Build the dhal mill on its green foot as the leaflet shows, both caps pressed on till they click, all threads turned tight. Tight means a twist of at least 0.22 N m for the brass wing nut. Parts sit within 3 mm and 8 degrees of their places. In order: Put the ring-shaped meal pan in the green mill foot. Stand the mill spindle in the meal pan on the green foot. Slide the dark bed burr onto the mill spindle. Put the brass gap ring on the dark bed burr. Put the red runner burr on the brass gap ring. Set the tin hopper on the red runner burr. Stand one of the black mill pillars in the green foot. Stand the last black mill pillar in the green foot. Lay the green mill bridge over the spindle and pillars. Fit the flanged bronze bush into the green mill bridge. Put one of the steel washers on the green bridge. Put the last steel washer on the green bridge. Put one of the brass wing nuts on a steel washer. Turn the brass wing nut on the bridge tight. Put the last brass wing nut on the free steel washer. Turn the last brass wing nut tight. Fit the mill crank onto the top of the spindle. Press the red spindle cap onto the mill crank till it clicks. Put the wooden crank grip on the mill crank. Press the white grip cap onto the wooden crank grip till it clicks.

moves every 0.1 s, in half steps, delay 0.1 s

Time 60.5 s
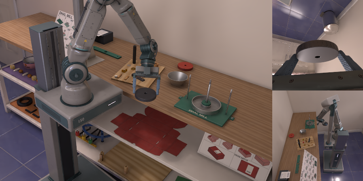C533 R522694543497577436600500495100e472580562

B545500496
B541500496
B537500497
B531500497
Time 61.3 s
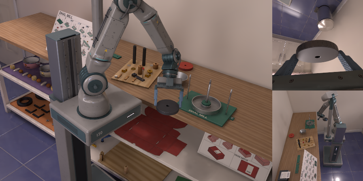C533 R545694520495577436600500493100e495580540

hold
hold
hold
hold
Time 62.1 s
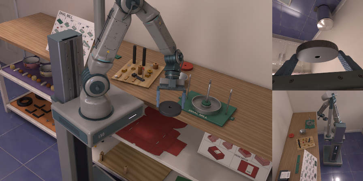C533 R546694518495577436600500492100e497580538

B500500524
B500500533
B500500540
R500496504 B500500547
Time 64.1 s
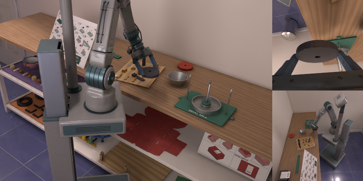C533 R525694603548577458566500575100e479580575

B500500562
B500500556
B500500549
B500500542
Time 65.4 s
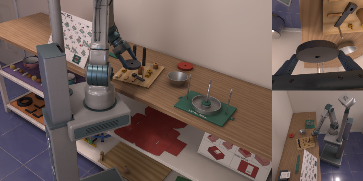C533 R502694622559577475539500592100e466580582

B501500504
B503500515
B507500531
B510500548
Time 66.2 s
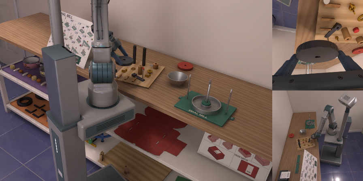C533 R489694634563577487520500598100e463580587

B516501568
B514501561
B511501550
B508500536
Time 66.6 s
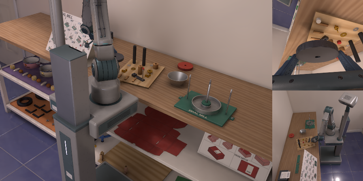C533 R475694643564577500501500600100e459580592

R500494498 B505500520
hold
R502494498
hold
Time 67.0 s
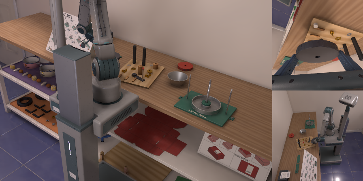C533 R471694645564577503495500600100e457580594

hold
R500496500
hold
hold
E499500
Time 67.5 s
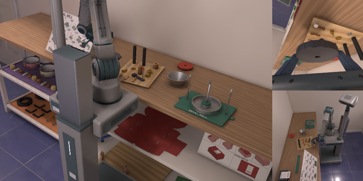C533 R471694645564577503496500600100e457580594

E485500
E458500
E424500
E393500
E371500
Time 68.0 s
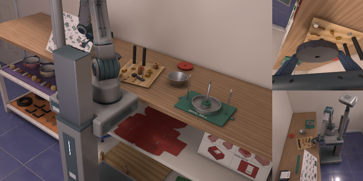C533 R471694645564577503496500600100e457580594

E362500
E368500
E389500
E421500
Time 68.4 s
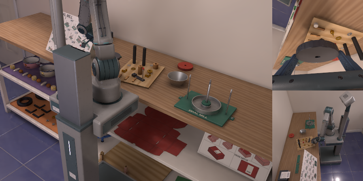C533 R471694645564577503495500600100e457580594

hold
hold
hold
hold
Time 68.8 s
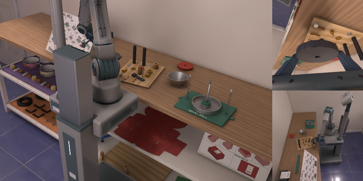C533 R471694645564577503495500600100e457580594

hold
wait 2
R517492488500506500500
R537490478500512500500
R563488466501518498500
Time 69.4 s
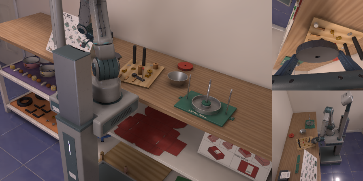C533 R472693644564577502497500600100e457580593

R579486458500522497500
R590484451500526497500
R592482448500528500500
R593482446500528500500
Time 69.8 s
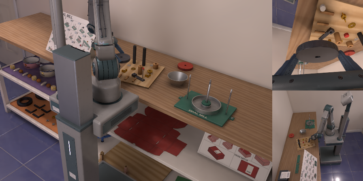C533 R488692636564577492513500599100e463577588

R593482446500528497500
R592482448500528497500
R591482449498528499500
R592484451500528500500
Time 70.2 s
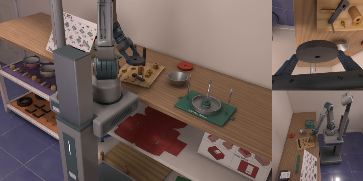C533 R509689625561577479533500594100e470575582

R592484451501528498500
R592482451500528497500
R592480451500528497500
R592482451498526499500
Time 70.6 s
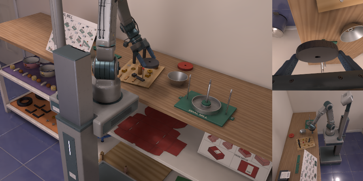C533 R529687614554577467553500585100e475575580

R592482451498526499500
R592482451500526497500
R593482453500526497500
R593482453498526499500
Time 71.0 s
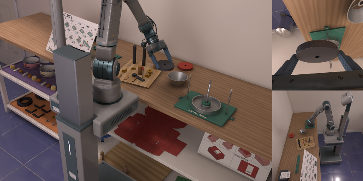C533 R549684603547577456568500573100e481576583

R593482453498526499500e536518541
R593482453500526497500
R593482453500524497500
R592482451498524499500
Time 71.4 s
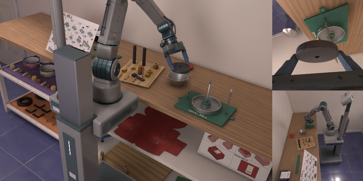C533 R569681593537577448582500558100e489579590

R593482453498524499500
R592486455498522499500
R590490454500522497500
R580496456500524497500
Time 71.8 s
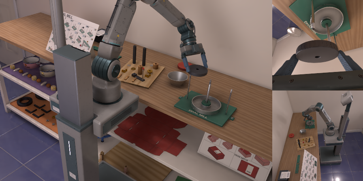C533 R589679583527577442591500542100e502585597

R567504464498524499500
R540510481498520499500
R516510492498514499500
R501502498
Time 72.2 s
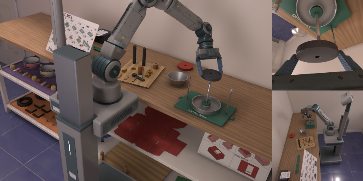C533 R603681575517577438597500526100e516594600

hold
hold
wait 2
R497496500
hold
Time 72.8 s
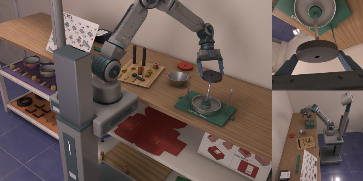C533 R603682574515577438597499523100e518595601

R497494500
hold
hold
hold
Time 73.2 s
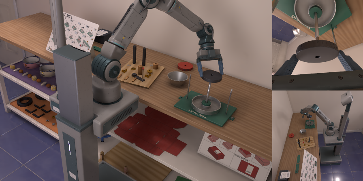C533 R603682574515577438597499524100e517595601

R498500509
R499502514
hold
R499496504
hold
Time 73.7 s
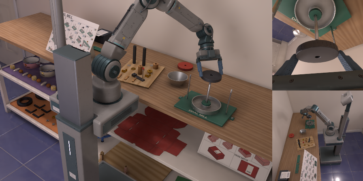C533 R603683576515577438597500524100e518596602

hold
R500502500
R501510498
R501516498
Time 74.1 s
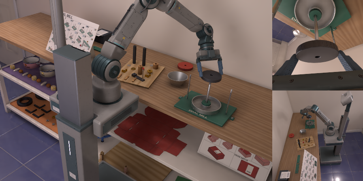C533 R603683576516577438597499524100e518596602

R500518500
R497516500
R497510500
hold
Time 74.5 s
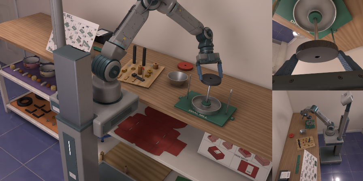C533 R604688576515577438597499523100e520598603

R499496502
hold
hold
R499514502
R500534500
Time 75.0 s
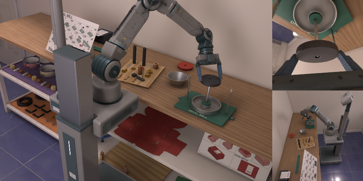C533 R603689576515577438597500523100e520598603

R500550500
R497554500
R497558500
R497558500e521536525
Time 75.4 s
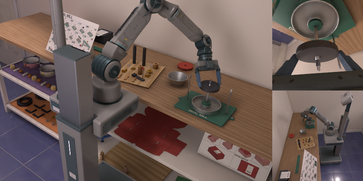C533 R604699576515577438597500523100e524603606

R499558502e521538525
R499556502e520538520
R497550500e520534516
R497542500e517530514
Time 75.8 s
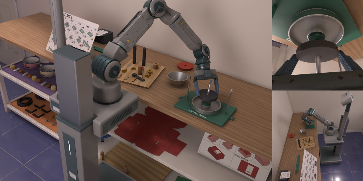C533 R604713576515577438597500523100e528611611

R497528500e513522510
R499516502e508516506
Re503508502
hold
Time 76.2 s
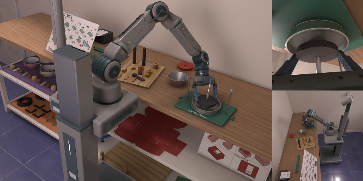C533 R603721576515577438597500523100e531615613

hold
hold
R498500499500500500510
hold
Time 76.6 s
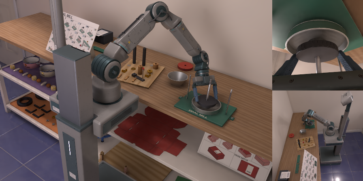C533 R603721576515577438597500523105e531615613

hold
hold
R500500500
hold
R502500501
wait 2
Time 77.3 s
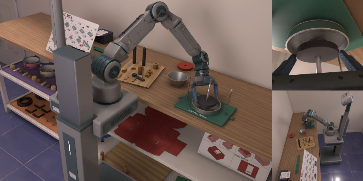C533 R603721576515577438597500523110e531615613

hold
R501480498500498500500
R501456498500496500500
R500428500502490501500
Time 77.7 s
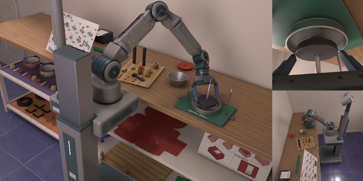C533 R604718576516577438597500524110e530615612

R500408503502484501500
R498398506502480501500
R490398513502478501500
R475406529502476501500
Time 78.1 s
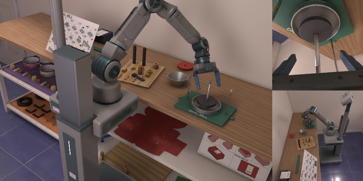C533 R603698577523578441593500536110e522602606

R457422548502474501500
R440452563502474501500
R430480572502476501500
R427500577500480503500
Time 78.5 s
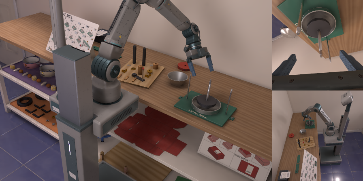C533 R593685588533579448585500553110e507589599

R425508579500482503500e448484508
R427514577502480501500
R425514576502480501500
R425514576502482501500
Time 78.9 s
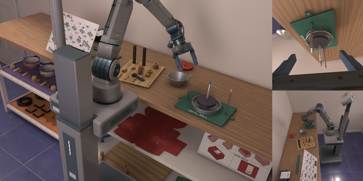C533 R577686604540579454575500566110e495584599

R424514577502482501500
R424514577502480501500
R424514577502480501500
R424514577503480502500
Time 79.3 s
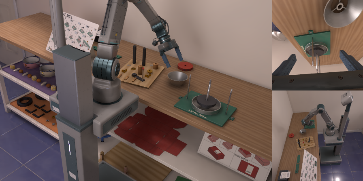C533 R560689621546580461565500576110e487583600

R425514579502478504500
R425514579500478503500
R424514577500476503500
R424514577500476503500
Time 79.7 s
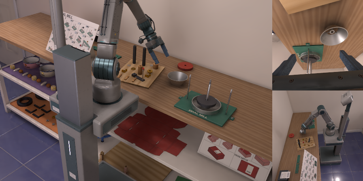C533 R544692637550581469552500585110e481583603

R424514577500476503460
R424516577500476503460e467512525
R424516577503476502460
R424516577503478502475
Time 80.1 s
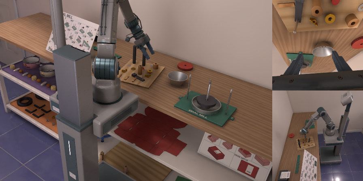C533 R527695654553582479536501593061e475585607

R427522577500478503500
R430538572500474503500
R435554566500470503500
R450568550502472504500
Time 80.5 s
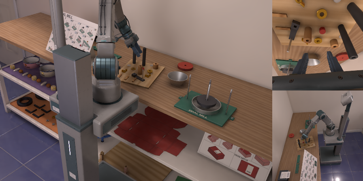C533 R511702670555583489518501598046e469590615

R468576534502474504500
R486566517502480501500
R495546506502488501500
R499522502502494501500
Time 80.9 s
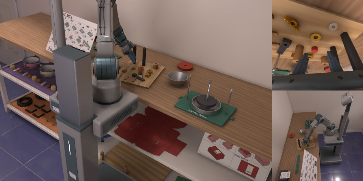C533 R506716676555584499502501600046e465597624

hold
hold
hold
R500518497
R498536496
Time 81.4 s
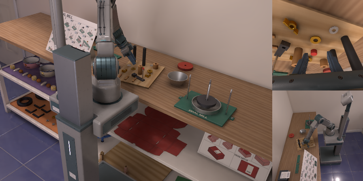C533 R505718676554584500500500600046e465598625

R498544496
R499540494
R501530496
R501520498
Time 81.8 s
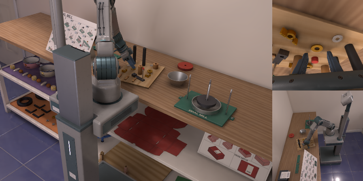C533 R505726676554584500500500600046e463603629

R499510502
hold
hold
hold
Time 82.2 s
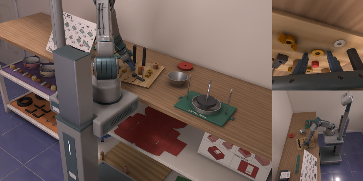C533 R505729676555584500500500600046e463605631

R500502500
R500504500
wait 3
R500502500500498500460
R500500500500498500460
R501500498499500502469
hold
